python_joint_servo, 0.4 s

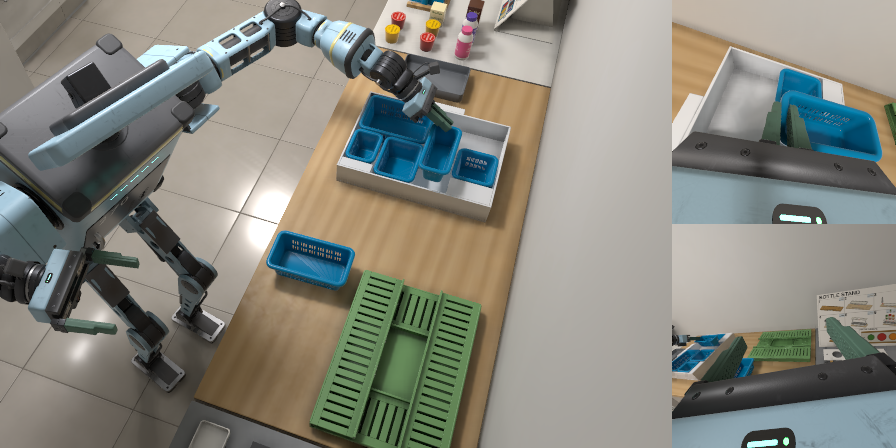R joints 41 91 27 144 69 -41 -130, 433 -256 397, 88 47 -7, 47 -88 2, 110. L joints 141 83 -116 86 -106 32 31, 612 624 137, 82 14 -56, 24 -97 11, 10. Torso joints 388. Base. Camera 961 -455 1258, -30 48 -82, 83 55 2
right.servo_j([0.710, 1.593, 0.474, 2.507, 1.197, -0.708, -2.277])
right.gripper.move(0.110)
left.servo_j([2.461, 1.447, -2.033, 1.505, -1.855, 0.567, 0.537])
left.gripper.move(0.010)
torso.move(0.388)
base.move(0.000, 0.000, 0.000)

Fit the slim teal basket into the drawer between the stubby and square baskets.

left.servo_j([2.401, 1.444, -2.046, 1.501, -1.895, 0.498, 0.584])
left.gripper.move(0.007)
